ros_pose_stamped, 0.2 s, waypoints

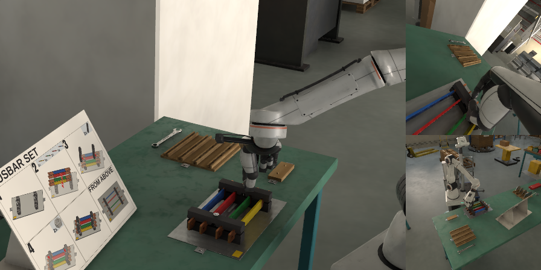R 475 178 920, 5 -3 -100, 71 -70 6, 0, tips 24 52 154, 26 80 157, 9 63 95, -14 58 85, -31 57 77. Base. Camera -545 1387 1772, 64 -65 -41, -70 -72 4
pose: {position: {x: 0.4750, y: 0.1783, z: 0.9197}, orientation: {x: 0.922, y: 0.385, z: 0.018, w: 0.025}}
gripper: {position: 0.0000}
thumb: {thumb_x: 0.0243, thumb_y: 0.0519, thumb_z: 0.1543}
index: {index_x: 0.0259, index_y: 0.0796, index_z: 0.1565}
middle: {middle_x: 0.0094, middle_y: 0.0626, middle_z: 0.0953}
ring: {ring_x: -0.0143, ring_y: 0.0577, ring_z: 0.0854}
little: {little_x: -0.0305, little_y: 0.0573, little_z: 0.0772}
base: {forward: 0.0000, left: 0.0000, turn_left: 0.000}

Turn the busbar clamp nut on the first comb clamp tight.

pose: {position: {x: 0.4743, y: 0.1807, z: 0.9180}, orientation: {x: 0.985, y: 0.168, z: 0.006, w: 0.030}}
thumb: {thumb_x: 0.0252, thumb_y: 0.0568, thumb_z: 0.1522}
index: {index_x: 0.0269, index_y: 0.0736, index_z: 0.1535}
middle: {middle_x: 0.0094, middle_y: 0.0636, middle_z: 0.0913}
ring: {ring_x: -0.0143, ring_y: 0.0587, ring_z: 0.0824}
little: {little_x: -0.0305, little_y: 0.0583, little_z: 0.0742}
base: {forward: 0.0000, left: -0.0001, turn_left: 0.000}
